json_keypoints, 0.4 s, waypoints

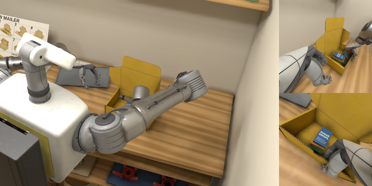R 555 -74 817, -35 2 -94, 92 17 -34, 9, tips 16 34 132, 24 58 132, 6 60 130, -11 61 129. L 561 184 944, -26 -51 -82, -91 41 3, 43, tips 14 -21 134, 25 -80 135, 7 -80 135, -11 -81 132. Base. Camera -521 -645 2111, 66 34 -67, 50 -86 6
{"right": {"points": [596.8, -76.6, 929.1, 541.2, -76.4, 821.7, 568.1, -71.6, 811.8], "thumb": [16.0, 33.8, 132.4], "index": [23.5, 58.1, 131.8], "middle": [6.2, 60.2, 130.4], "ring": [-10.9, 60.8, 129.5]}, "left": {"points": [591.6, 245.7, 1041.8, 532.1, 197.0, 944.5, 589.5, 171.3, 942.6], "thumb": [13.8, -21.2, 133.9], "index": [24.7, -80.2, 135.2], "middle": [6.5, -80.3, 135.1], "ring": [-11.3, -81.1, 131.5]}, "base": [0.0, 0.0, 0.000]}

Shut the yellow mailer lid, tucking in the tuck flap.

{"right": {"points": [597.5, -79.3, 913.2, 542.7, -78.0, 805.9, 561.0, -74.8, 798.5], "thumb": [18.4, 61.5, 122.5], "index": [23.3, 53.2, 130.1], "middle": [6.4, 61.5, 132.1], "ring": [-11.0, 64.8, 131.7]}, "left": {"points": [594.5, 245.0, 1041.3, 534.8, 196.3, 944.1, 592.0, 170.7, 942.0], "thumb": [13.7, -21.0, 133.9], "index": [25.5, -80.3, 135.7], "middle": [6.6, -80.7, 135.2], "ring": [-11.4, -81.6, 131.5]}}
